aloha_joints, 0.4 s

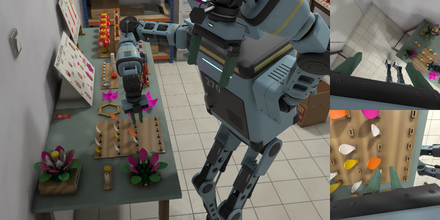R joints 107 61 -115 126 -101 70 -12, 344 -275 107, -7 2 -100, -97 21 7, 22. L joints -6 147 60 62 127 -113 25, 445 318 688, 21 0 -98, 0 -100 0, 110. Torso joints 470. Base. Camera 898 867 1084, -42 -69 -59, -85 52 0
[-0.110, 2.565, 1.040, 1.084, 2.224, -1.965, 0.428, 1.00, 1.875, 1.069, -2.009, 2.197, -1.771, 1.229, -0.204, 0.20, 0.470, 0.000, 0.000, 0.000]

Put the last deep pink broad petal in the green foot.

[-0.114, 2.564, 1.039, 1.088, 2.223, -1.962, 0.429, 1.00, 1.839, 1.263, -1.987, 1.869, -1.414, 1.330, -0.637, 0.20, 0.471, 0.000, 0.000, 0.000]
